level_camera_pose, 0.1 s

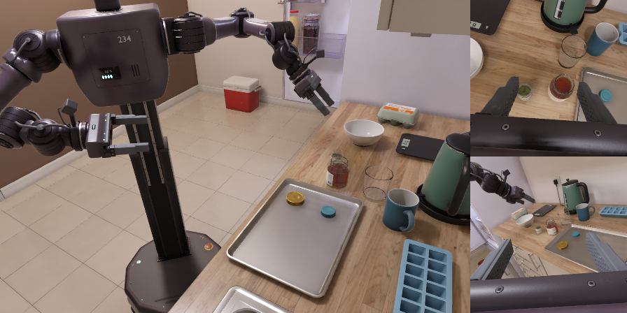R -247 351 687, 96 14 25, 22 22 -95, 95. L 267 431 951, 62 72 -31, -39 -5 -92, 76. Camera 684, -4 53 85, 100 7 0
R438588422596514525522522405095 L567608488562572469461495408076

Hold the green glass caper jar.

R447600423598514516514518403092 L572623491558579480470498405076
